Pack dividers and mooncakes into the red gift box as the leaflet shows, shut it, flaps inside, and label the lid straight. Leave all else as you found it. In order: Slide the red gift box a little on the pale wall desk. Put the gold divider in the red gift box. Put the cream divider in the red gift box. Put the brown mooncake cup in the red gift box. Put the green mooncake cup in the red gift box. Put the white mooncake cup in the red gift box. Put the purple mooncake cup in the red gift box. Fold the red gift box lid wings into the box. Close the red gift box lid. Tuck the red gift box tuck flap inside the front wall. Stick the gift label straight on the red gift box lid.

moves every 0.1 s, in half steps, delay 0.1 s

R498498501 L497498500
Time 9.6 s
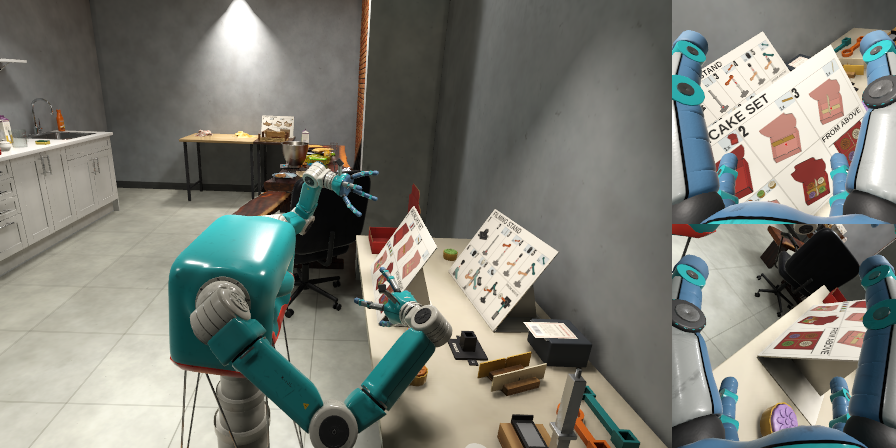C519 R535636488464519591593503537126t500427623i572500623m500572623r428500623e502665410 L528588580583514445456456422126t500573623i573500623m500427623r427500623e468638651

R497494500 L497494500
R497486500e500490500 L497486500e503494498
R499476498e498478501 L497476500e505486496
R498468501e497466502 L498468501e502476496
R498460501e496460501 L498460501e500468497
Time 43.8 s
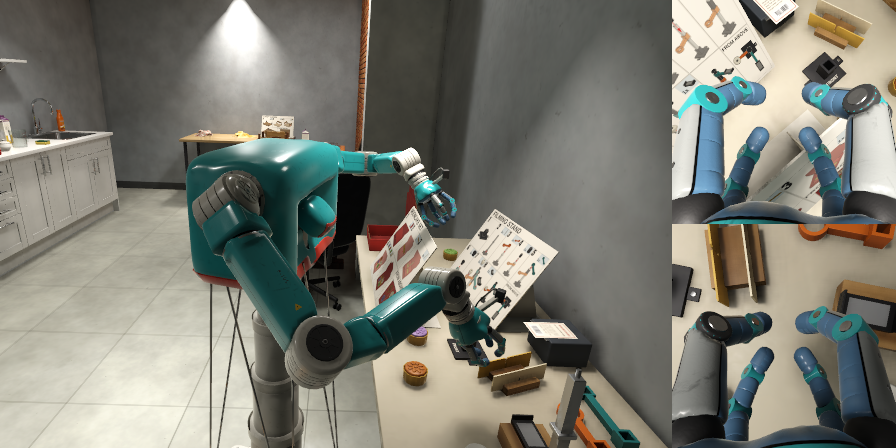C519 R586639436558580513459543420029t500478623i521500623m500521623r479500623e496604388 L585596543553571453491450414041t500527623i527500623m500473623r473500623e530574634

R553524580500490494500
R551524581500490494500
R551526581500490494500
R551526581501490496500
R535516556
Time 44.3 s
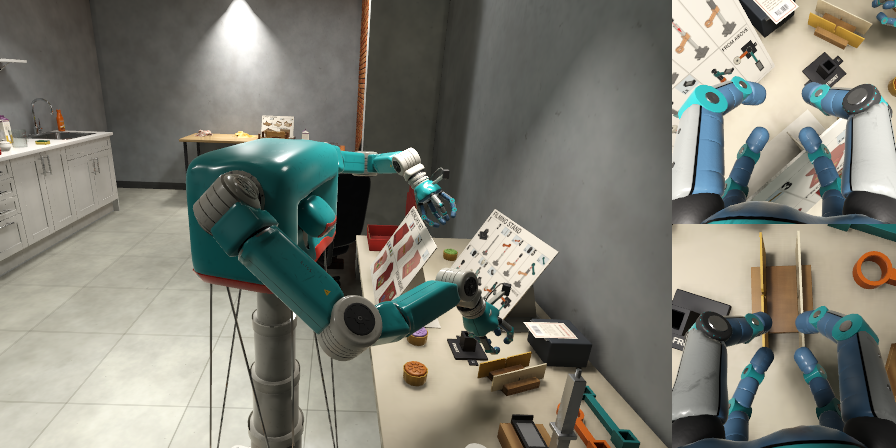C519 R602647460560577520470545416029t500478623i521500623m500521623r479500623e511604412 L585596543553571453491450414041t500527623i527500623m500473623r473500623e530574634

R513504523499498498500
hold
hold
hold
hold
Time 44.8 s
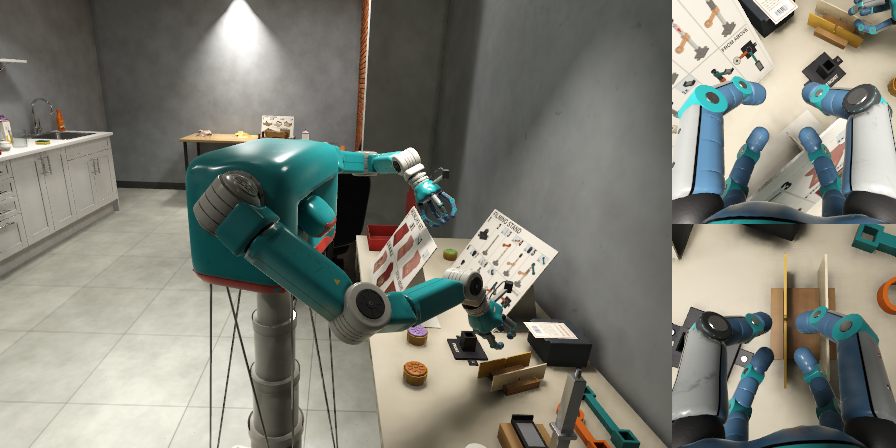C519 R605649465561577521472545415029t500478623i521500623m500521623r479500623e513603415 L585596542553571453491450414041t500527623i527500623m500473623r473500623e530574634

R504522499
R508546498
R508554500
R507552502
R504546501
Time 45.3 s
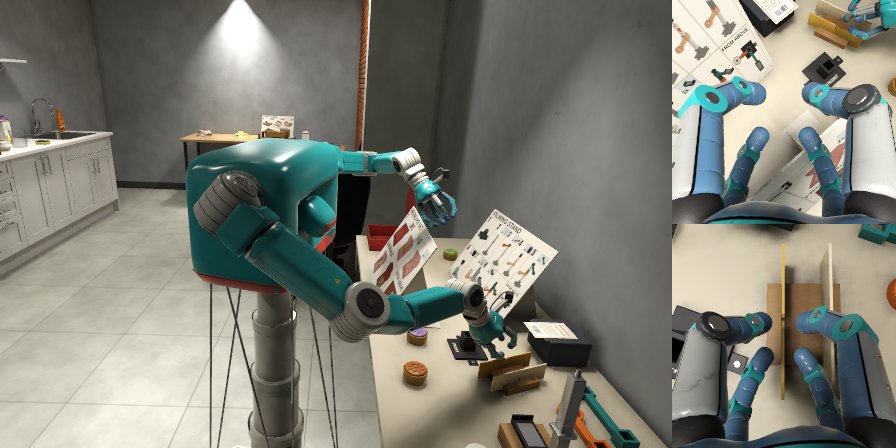C519 R607657465561577521472545416029t500478623i521500623m500521623r479500623e513605419 L585596543553571453491450414041t500527623i527500623m500473623r473500623e530574634

R502538499
R500534500
R498530501
R498516501
hold
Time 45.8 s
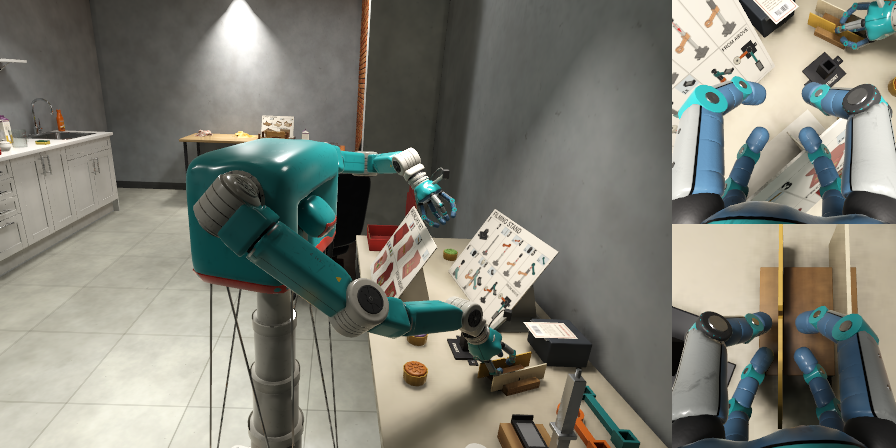C519 R608669465561577521472545416029t500478623i521500623m500521623r479500623e513606425 L585596543553571453491450414041t500527623i527500623m500473623r473500623e530574634

hold
Rm500502500r499500500
Rt500504500i496500500m500497500r503500500
Ri495500500m500496500r504500500
Rt500504501i495500500
Rt500504501i495500500m500496501r504500501
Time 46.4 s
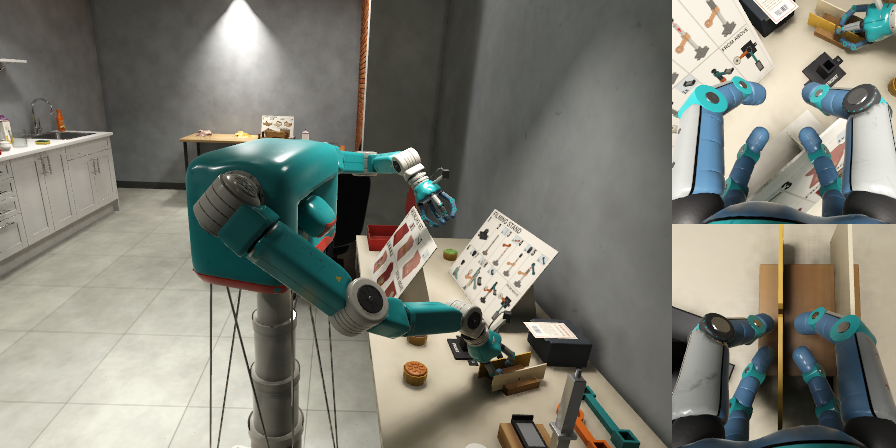C519 R608669465561577521472545416023t500482623i518500623m500518623r482500623e513606426 L585596543553571453491450414041t500527623i527500623m500473623r473500623e530574634

Rt500505500i495500500m500496500r504500500
Rt500506499i495500500m500496500r505500500
Rt500506500i494500500m500495500r506500500
Rt500505500i494500500m500495500r505500500
Rt500505500i494500500m500495500r505500500
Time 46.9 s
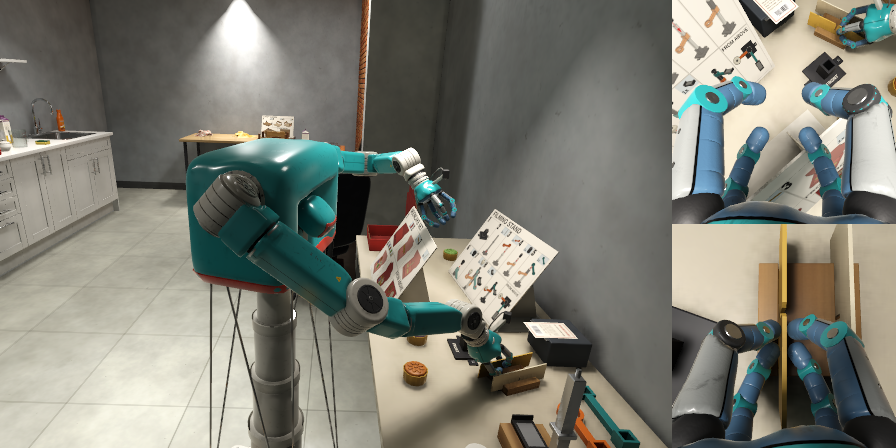C519 R608669465561577521472545416010t500489623i511500624m500513623r488500624e513606426 L585596543553571453491450414041t500527623i527500623m500473623r473500623e530574634

Rt500501500i499500500m500495500r501500500
Ri499500499m500495500r500500499
Rt500506497i490500495m500493496r509500496
Rt500517490i476500485m500480486r523500486
Rt500525482i466500473m500470474r533500474
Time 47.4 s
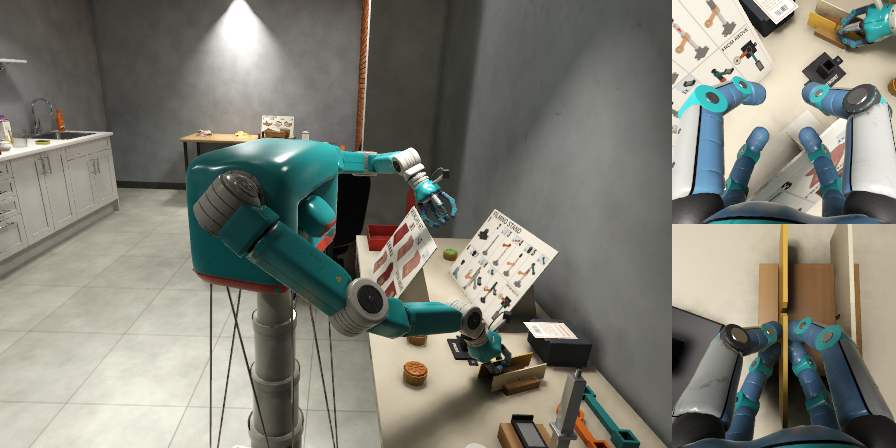C519 R608669465561577521472545416005t500490624i510500624m500508624r489500624e513606426 L585596543553571453491450414041t500527623i527500623m500473623r473500623e530574634

Rt500526480i465500469m500468470r534500470
Rm500468472r533500471
Rt500524481
hold
hold
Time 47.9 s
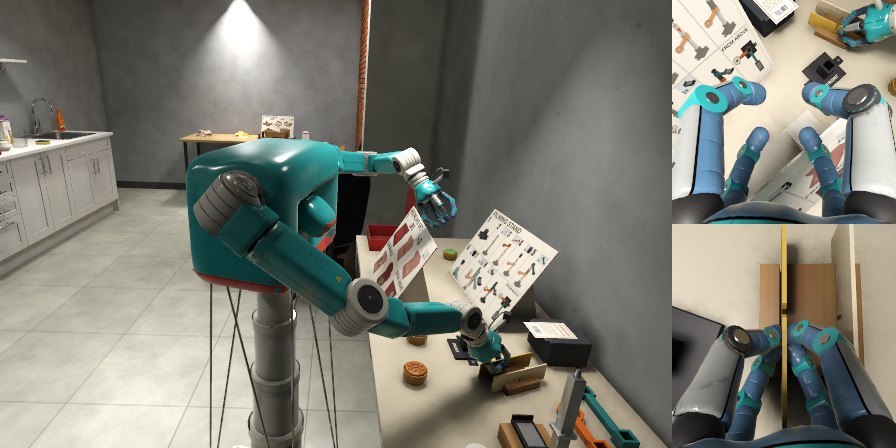C519 R608669465561577521472545416000t500493622i507500623m500507622r492500623e513606426 L585596543553571453491450414041t500527623i527500623m500473623r473500623e530574634

R498484501
R498470501
R500458500e497500484
R498450501
R496438499
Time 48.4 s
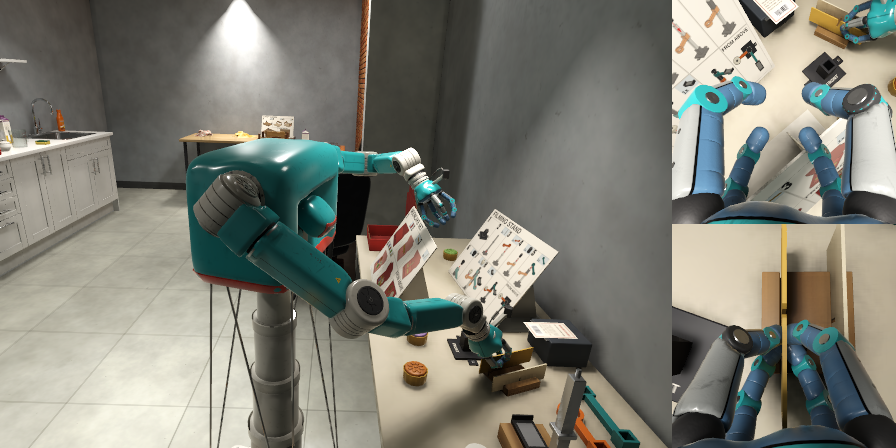C519 R608664465561577521472545416000t500493622i507500623m500507622r492500623e513606423 L585596543553571453491450414041t500527623i527500623m500473623r473500623e530574634

R491426492
R477428478
R459436462
R447444449
R441448442
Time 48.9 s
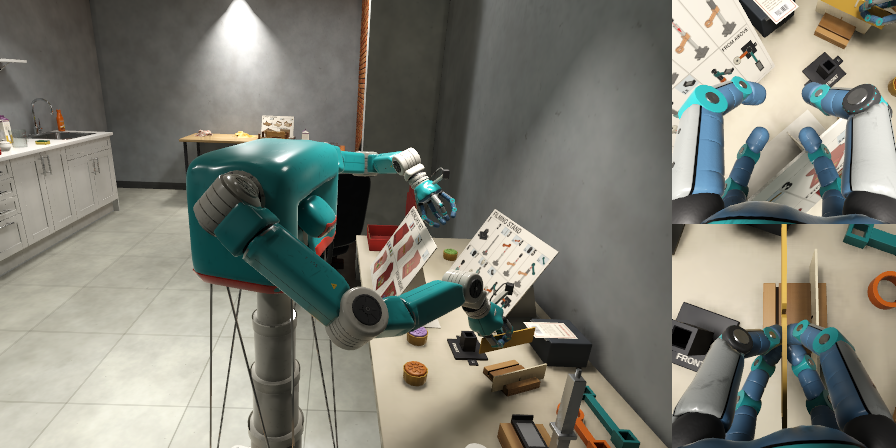C519 R603647461561577521472545415000t500493622i507500623m500507622r492500623e510604410 L585596543553571453491450414041t500527623i527500623m500473623r473500623e530574634

R439448441
R437448442
R439448443
R439448443
R439448441
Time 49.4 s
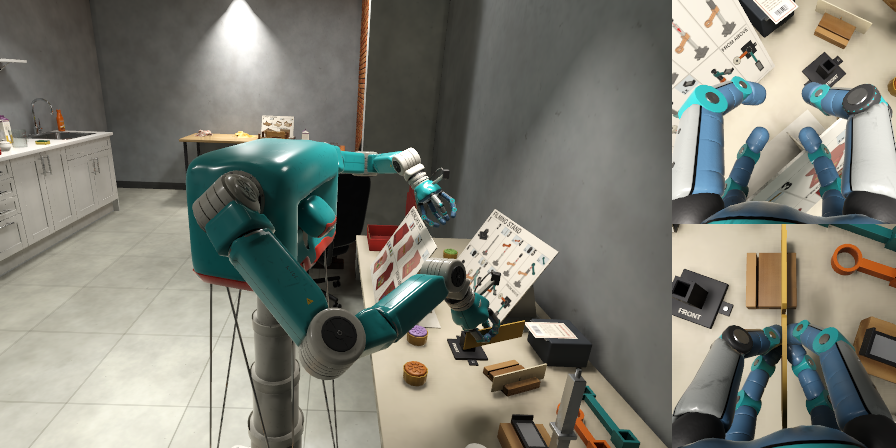C519 R585632443561576521472545415000t500493622i507500623m500507622r492500623e496602386 L585596543553571453491450414041t500527623i527500623m500473623r473500623e530574634

R444452446e451486448
R465470467i466499470m500468471r533499471
hold
R500498500
R501498502
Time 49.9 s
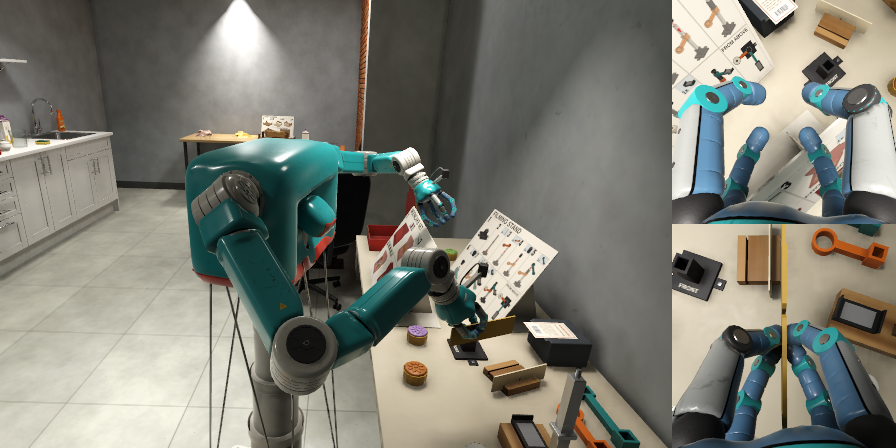C519 R576624434561577521472545415000t500493622i507500623m500507622r492500623e489600379 L585596543553571453491450414041t500527623i527500623m500473623r473500623e530574634

hold
B500500495
Ri467499471r533499471 B500500487
B499500477
R496496499 B499499467
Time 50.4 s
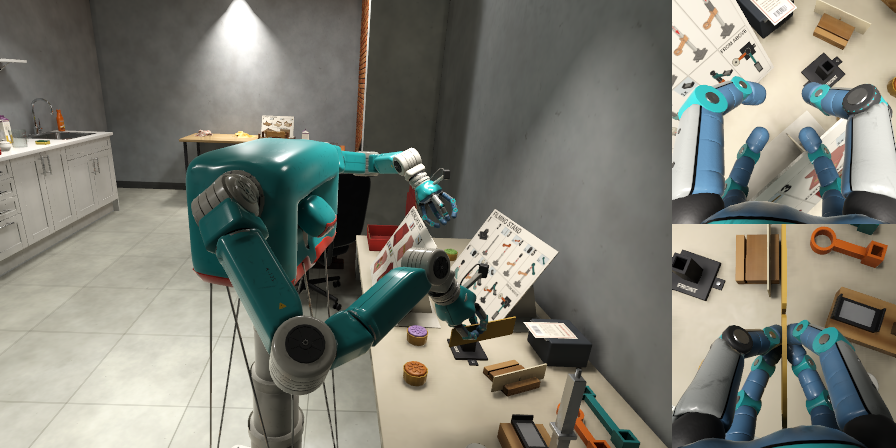C519 R575624433561577520470545416000t500493622i507500623m500507622r492500623e488600379 L586596541552571453490450414041t500527623i527500623m500473623r473500623e532574633

L496496499 B499498459
R499498498 L501498497 B498497451
R501500497 B498496443
B498495436
L497498499 B498493432
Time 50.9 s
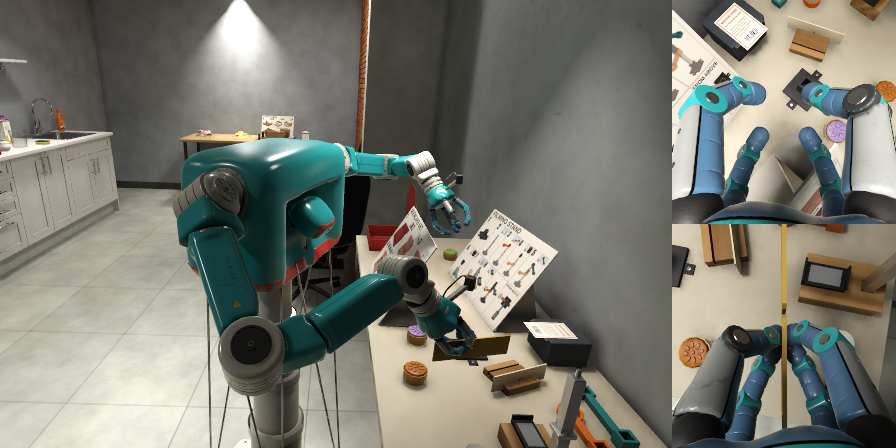C519 R562624417563577510458545422000t500493622i507500623m500507622r492500623e468600378 L590596523544571445476450417041t500527623i527500623m500473623r473500623e552575621

L499498498 B498491425
R497498499 B498490420
B498487417
B499485414
B500483413
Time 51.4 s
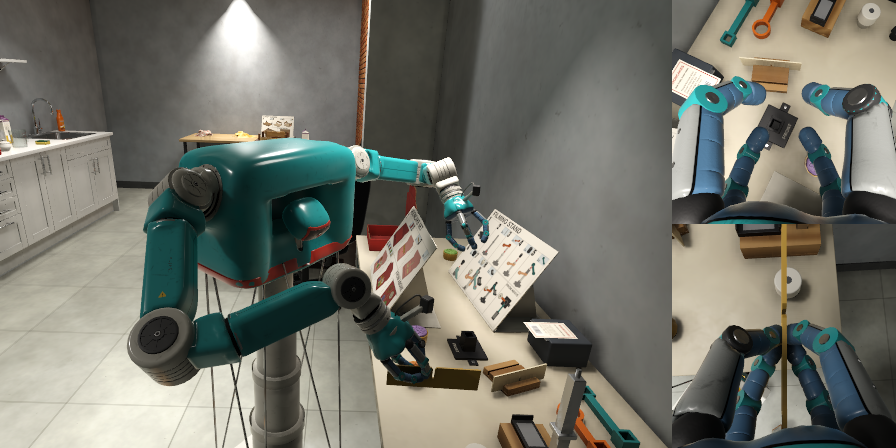C519 R536624397564577493439545435000t500493622i507500623m500507622r492500623e435600383 L590596491528571435455450426041t500527623i527500623m500473623r473500623e579575597

Ri467499471r533499471 B500481417
Ri467499471r533499471 B499478423
Ri467499471r533499471 B499476429
Ri467499471r533499471 B499473433
Ri467499471r533499471 B498471438
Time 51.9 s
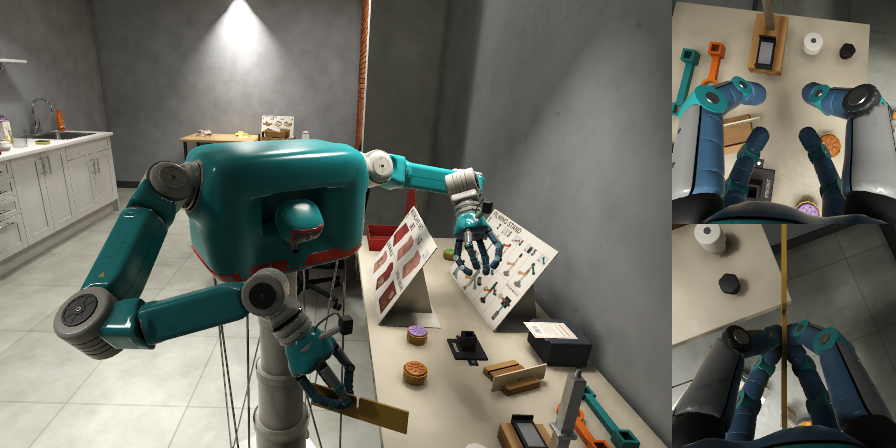C519 R502624381559577474422545457000t500493622i507500623m500507622r492500623e401600399 L582596454507571430435450443041t500527623i527500623m500473623r473500623e604575558

Ri467499471m500468470r533499471 B498469445
Ri467499471r533499471 B498467448
Ri467499471r533499471 B498465457
R501498498i467498471r533499471 B497463468
Ri467498471r533498471 B497462474
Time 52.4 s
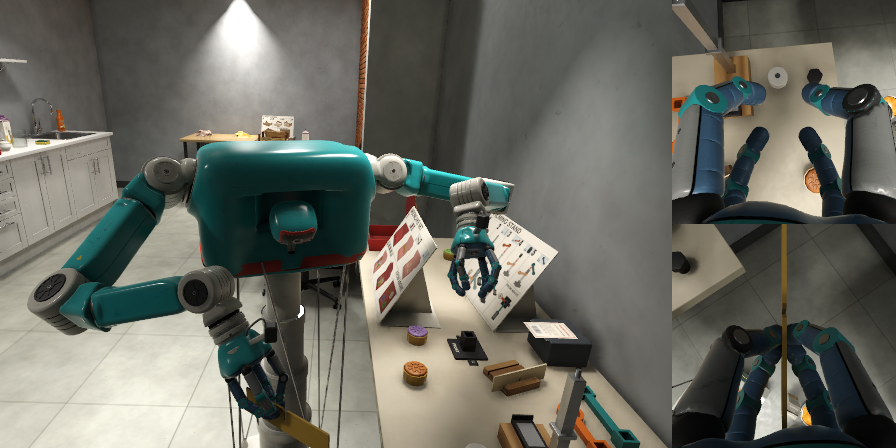C519 R474624375551577462414545476000t500493622i507500623m500507622r492500623e380600416 L569596428491571430424450459041t500527623i527500623m500473623r473500623e614575524

Ri467498471r533498471 L500496506 B497461478
R499498502i467498471r533498471 B497460488
Ri467498471r533498471
Ri467498471r533498471 L501498504
Ri467498471r533498471
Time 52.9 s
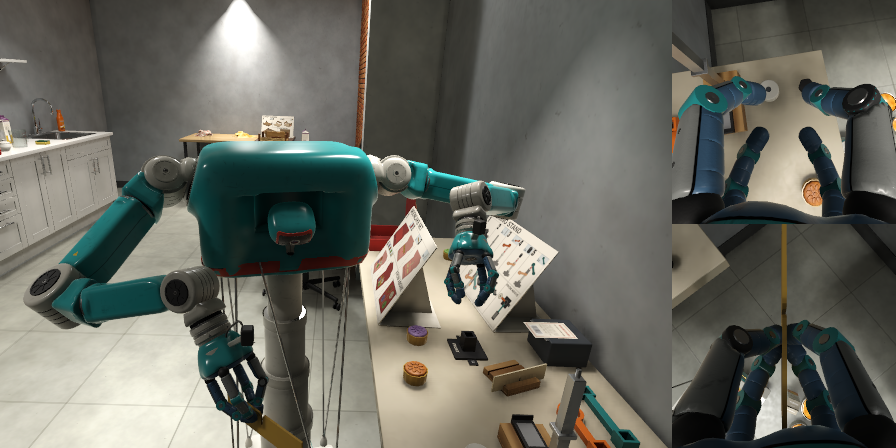C519 R470624374550577459413545480000t500493622i507500623m500507622r492500623e377600419 L567596423488571430422450463041t500527623i527500623m500473623r473500623e615575518

R499496502i467498471r533498471
Ri467498471r533498471
Ri467498471r533498471
Ri467498471r533498471
Ri467498471r533498471
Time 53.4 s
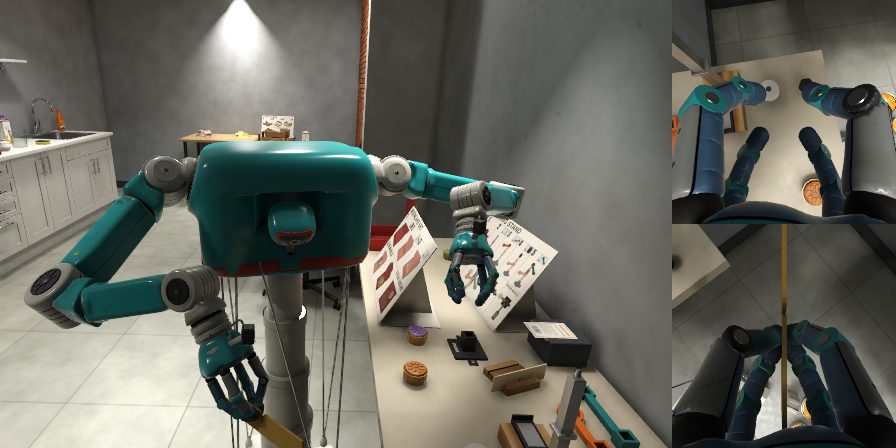C519 R470624374550577459413545480000t500493622i507500623m500507622r492500623e377600419 L567596424488571430422450463041t500527623i527500623m500473623r473500623e615575518

Ri467498471r533498471
Ri467498472r533498471
Ri467498472r533498471 L511478497500492500500t500495500i496500501m500505500r505500500 B500500500
Ri467498472r533498471 L532444488500478500500
Ri467498472r533498471 L548422478502468501500t500495500i496500500
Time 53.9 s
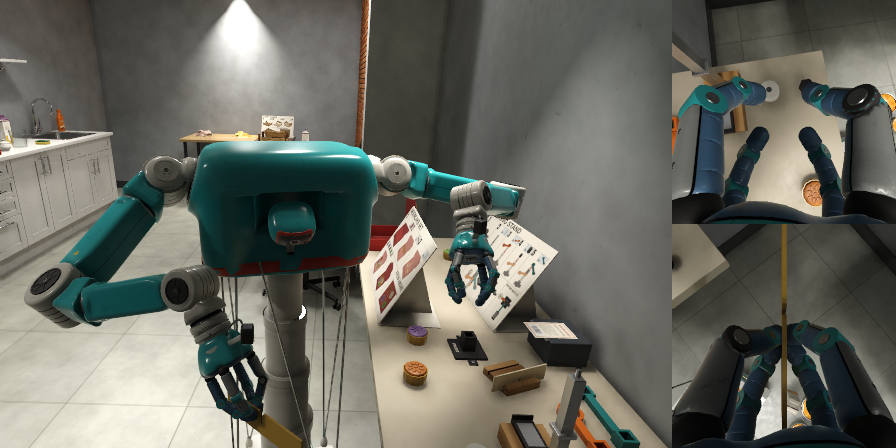C519 R470624374550577460413545479000t500493622i507500623m500507622r492500623e378600418 L568594423490571430423450460039t500526623i527500623m500474623r474500623e616574518

R495498503i467498472r533498471 L549414472502464501500t500497499i496500499m500505499r504500499
Ri467498472r533498471 L546410477500464500500t500493497i490500496m500510496r510500496
R499496504i467498472r533498471 L551414481500464500500t500499500i499500500m500501500r501500500
Ri467498472r533498471 L553420479502462501500t500502501m500498501
R502498499i467498472r533498471 L551428481502462501500
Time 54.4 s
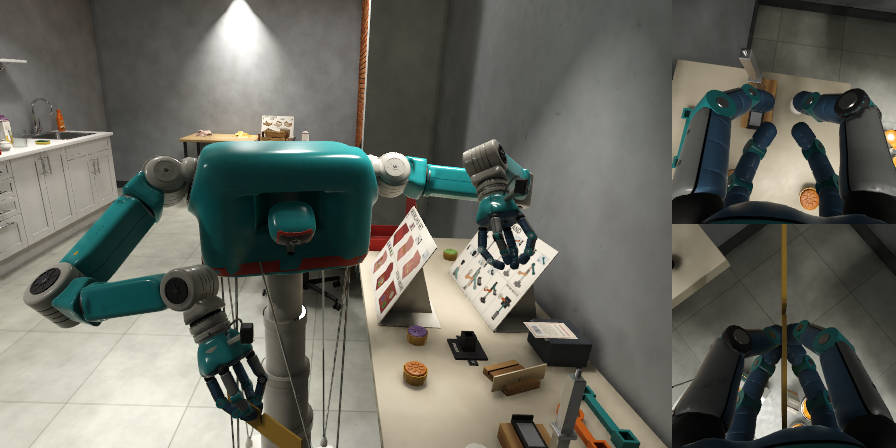C519 R469624375550577459413545480000t500493622i507500623m500507622r492500623e377600419 L583570417514572432442450436023t500519622i519500622m500482622r482500622e616562504

Ri467498472r533498471 L545440487500464500500
Ri467498472r533498471 L540458496500464500500
R501496502i467498472r533498471 L534482503500462500500r499500500
Ri467498472r533498471 L531504508502462501500
Ri467498472r533498471 L525526515502464501500e501498502
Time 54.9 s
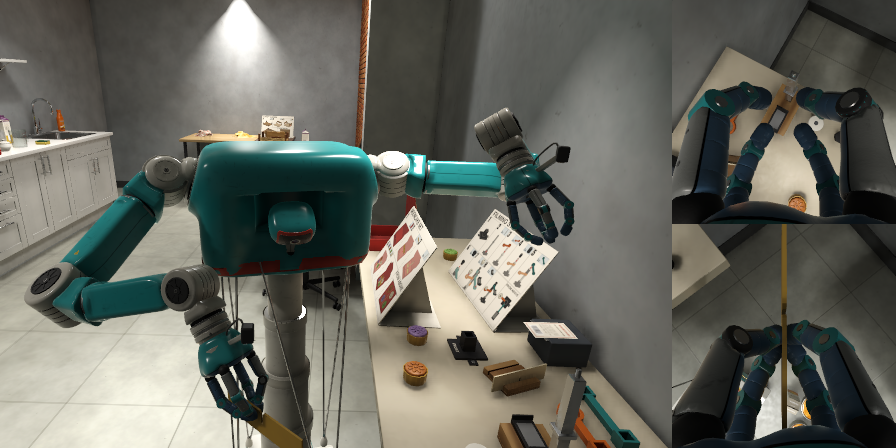C519 R470624374550577459413545480000t500493622i507500623m500507622r492500623e377600419 L595560415535573441468450419030t500522623i522500623m500479623r479500623e614557497

Ri467498472r533498471 L520548524500464500500e504496516
Ri467498472r533498471 L516566533500464500500e505508518
Ri467498472r533498471 L511580536501464502500e504518516
Ri467498472r533498471 L508590538501464502500e504512516
Ri467498472r533498471 L510590538502464501500e505518514
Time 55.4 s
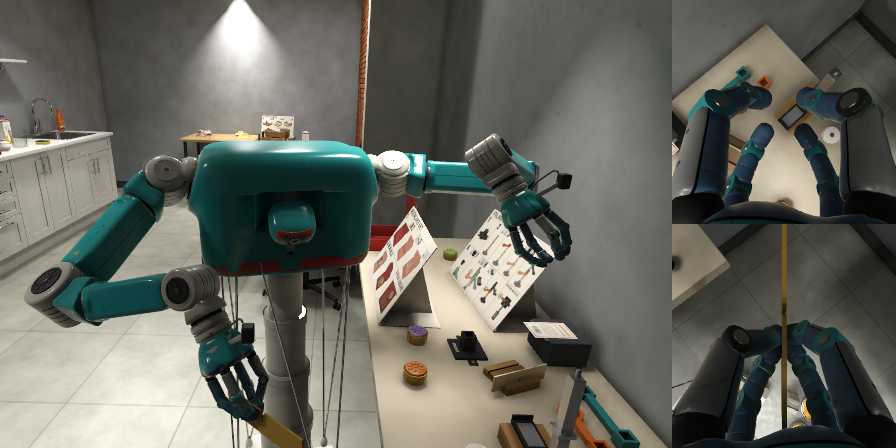C519 R470624374550577459413545480000t500493622i507500623m500507622r492500623e377600419 L600577422552574457498450413030t500522623i522500623m500479623r478500623e615559501

Ri467498472r533498471 L510590540502464501500e500520506
Ri467498472r533498471 L510592540501464502500e501522504
Ri467498472r533498471 L510590538501464502500e501518502
Ri467497472m500468469r533498471 L510594540503464503500e497526495
Ri467497472r533498471 L511588536502464501500e498520493
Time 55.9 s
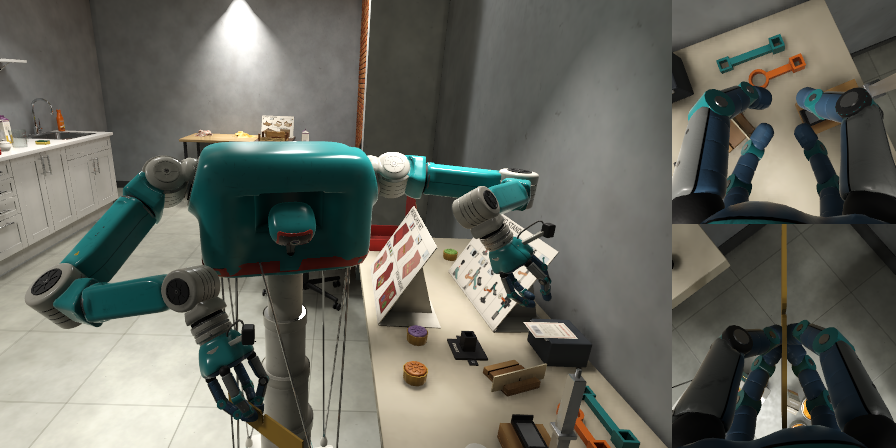C519 R470624374549577459413545480000t500493622i507500623m500507622r492500623e377600419 L603603432562575478528452417030t500522623i522500623m500479623r478500623e615564502

Ri467497472r533498471 L510592538502464501500e498524493
Ri467497472r533497471 L510590540501464502500e494534492
Ri467497472r533497471 L510590540501462502500e494534492
Ri467497472r533497471 L510592538502462501500e492536490
Ri467497472r533497471 L513590537500464500500e490548497
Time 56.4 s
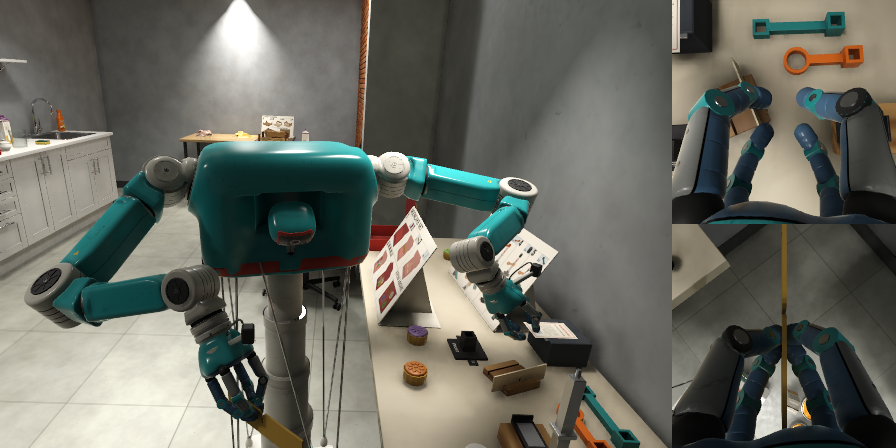C519 R470624374550577459413545480000t500493622i507500623m500507622r492500623e377600419 L607629443565576501556453431030t500522623i522500623m500479623r478500623e614573499

Ri467497472r533497471 L512590539500464500500e489552501
Ri467497472r533497471 L510590540501464502500
Ri467497472r533497471 L508568531501472502500
Ri467497472r533497471 L505530514500488500500
Ri467497472r533497471
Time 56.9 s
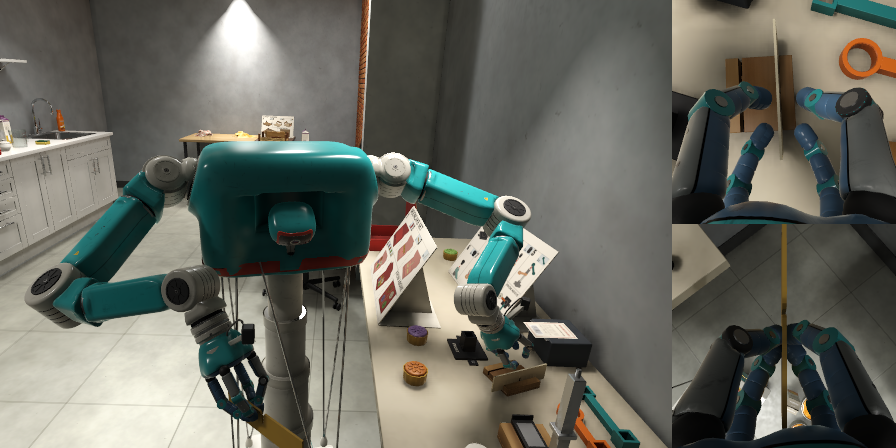C519 R470624374550577459413545480000t500493622i507500623m500507622r492500623e377600419 L609650451561577520573455449030t500522623i522500623m500479623r478500623e611583500

Ri467497472r533497471
Ri467497472r533497471
Ri467497472r533497471 L501488504500498500500
Ri468497472r533497471 L508472508500496500500
Ri468497472r533497471 L510470509500494500500
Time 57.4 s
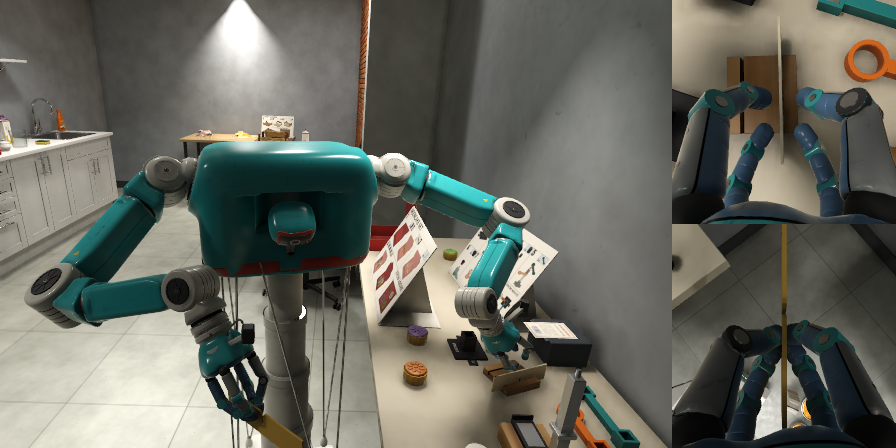C519 R470624374550577459413545480000t500493622i507500623m500507622r492500623e377600419 L610650452561576521574454451030t500522623i522500623m500479623r478500623e611583500

Ri468497472r533497471 L504482507
Ri468497472r533497471
Ri468497472r533497471
Ri468497472r533497471
Ri468497472r533497471 L501510502
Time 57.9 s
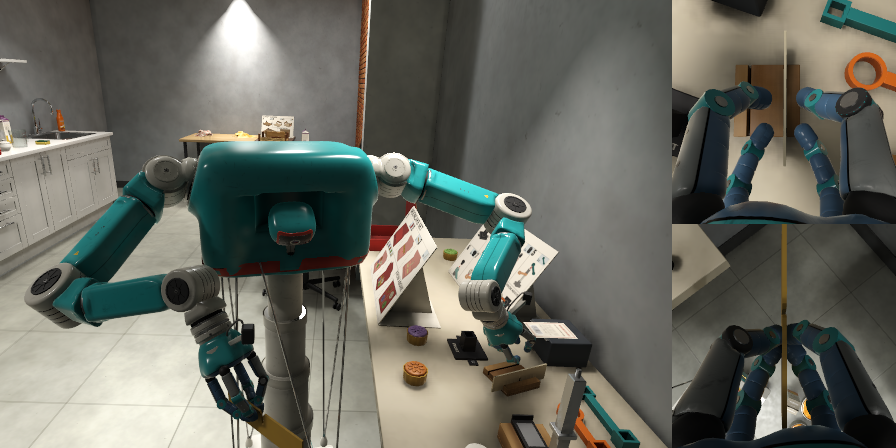C519 R470624374550577459413545480000t500493622i507500623m500507622r492500623e377600419 L611646453560576523575455453030t500522623i522500623m500479623r478500623e612581501

Ri468497473r533497471 L505530503
Ri468497473r533497471 L507544504
Ri468497473r533497471 L505548503
Ri468497473r533497471 L503544505
Ri468497473r533497471 L501538504
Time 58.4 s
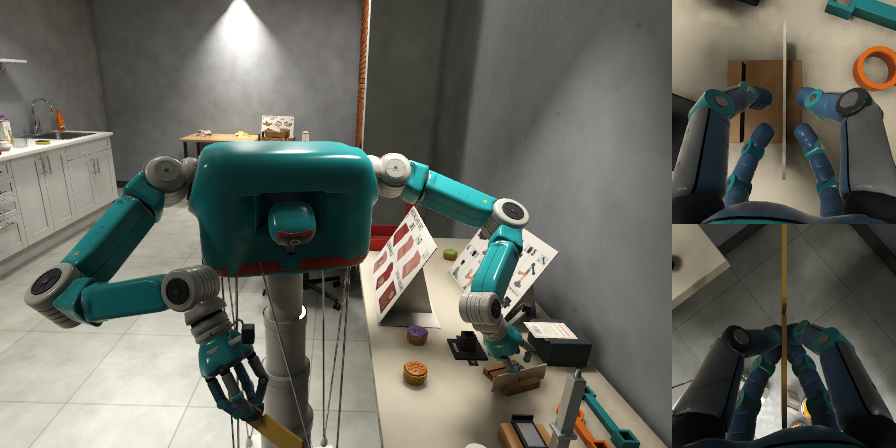C519 R470624374550577459413545480000t500493622i507500623m500507622r492500623e377600419 L612656453560576523575455453030t500522623i522500623m500479623r478500623e610586501

Ri468497473r533497471 L501532502
Ri468497473r533497471 L499530502
Ri468497473r533497471 L499520502
Ri468497473r533497471 L499508502
Ri468497473r533497471
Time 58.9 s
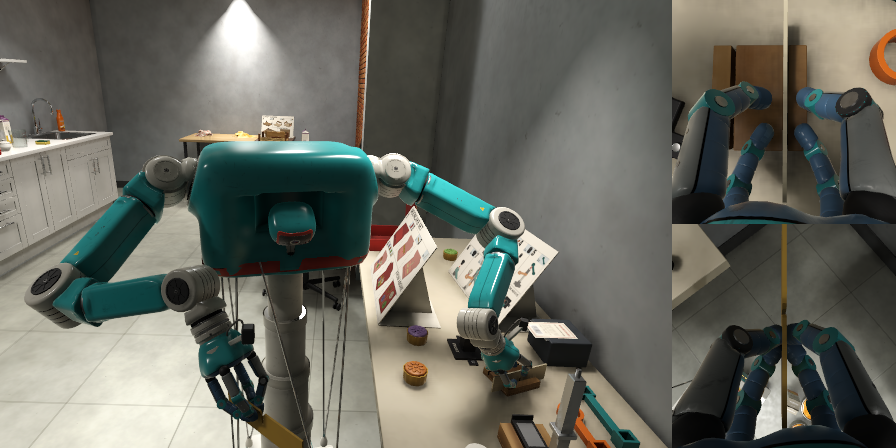C519 R470624374550577459413545480000t500493622i507500623m500507622r492500623e377600419 L612664454560576523575455453030t500522623i522500623m500479623r478500623e609590500

Ri468497473r533497471
Ri468497473r533497471
Ri468497473r533497471
Ri468497473r533497471 Lt500496500i496500500m500504500r504500500
Ri468497473r533497471 Lt500495500i495500500m500505500
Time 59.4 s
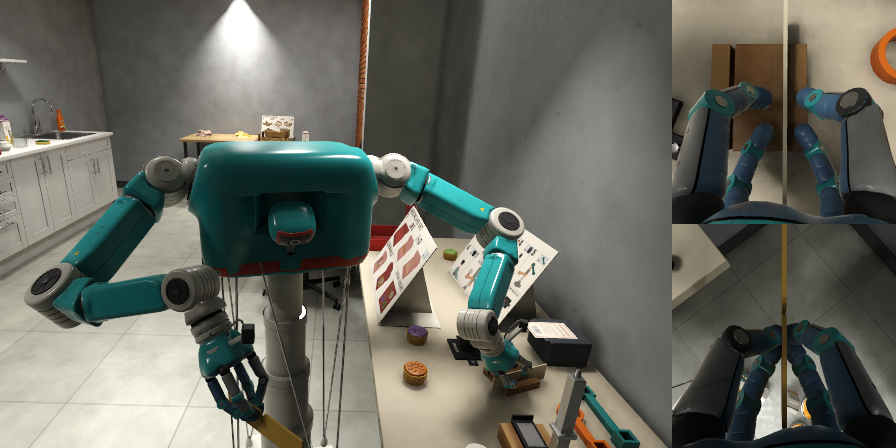C519 R470624374550577459413545480000t500493622i507500623m500507622r492500623e377600419 L612665454560576523575455453030t500522623i522500623m500479623r478500623e609590500

Ri468497473r533497471 Lt500495500m500505500r504500500
Ri468497473r533497471 Lt500495500i495500500m500506500r505500500
Ri468497473r533497471 Lt500495500i495500500m500506500r505500500
Ri468497473r533497471 Lt500495500i495500500m500506500r505500500
Ri468497473r533497471 Lt500495500i495500500m500506500r505500500
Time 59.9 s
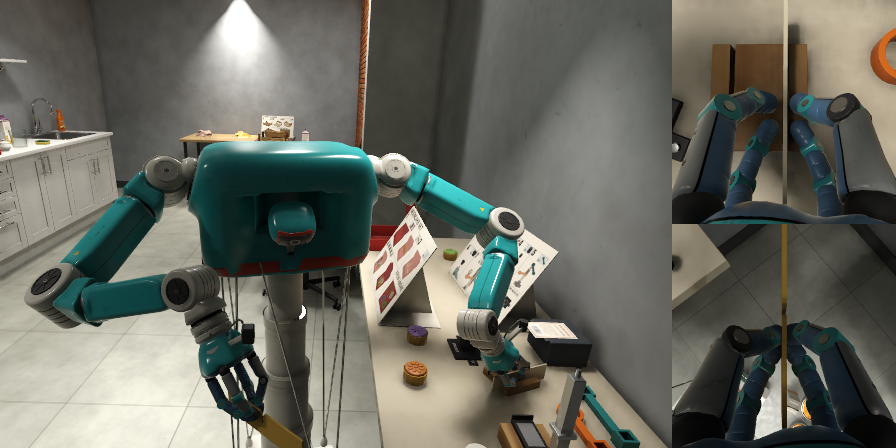C519 R470624374550577459413545480000t500493622i507500623m500507622r492500623e377600419 L613665454560576523575455453016t500515623i516500623m500485624r484500623e609590500

Ri468497473r533497471 Lt500495500i495500500m500506500r505500500
Ri468497473r533497471 Lt500495500i495500500m500506500r505500500
Ri468497473r533497471 Li494500500m500505499r505500500
Ri468497473r533497471 Lt500495497i493500496m500509495r507500496
Ri468497473r533497471 L500498500t500485490i479500486m500522484r520500486
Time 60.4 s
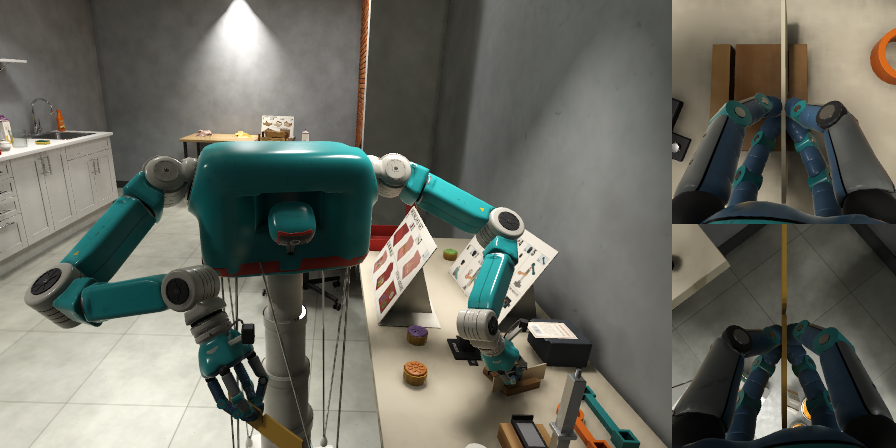C519 R470624374550577459413545480000t500493622i507500623m500507622r492500623e377600419 L612664454560576523575455453005t500509624i510500624m500491625r490500624e609590500

Ri468497473r533497471 Lt500477482i469500473m500533472r531500474
Ri468497473r533497471 Lt500475480i467500470m500535468r533500471
Ri468497473r533497471 Lt500476482i469500472m500534469r532500472
Ri468497473r533497471 Lt500477482
Ri468497473r533497471
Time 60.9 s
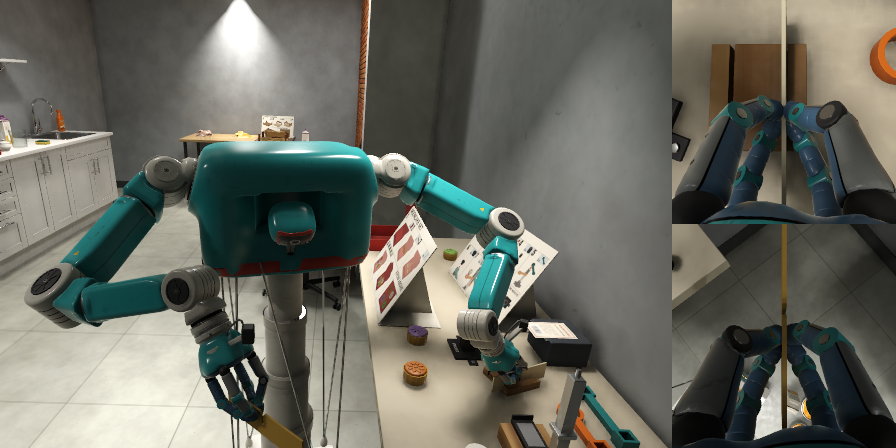C519 R470624374550577459413545480000t500493622i507500623m500507622r492500623e377600419 L613665453560576523575455453000t500507622i507500622m500493623r492500622e609590500

Ri468497473r533497471
Ri468497473r533497471
Ri468497473r533497471
Ri468497473r533497471
Ri468497473r533497471 L499498502
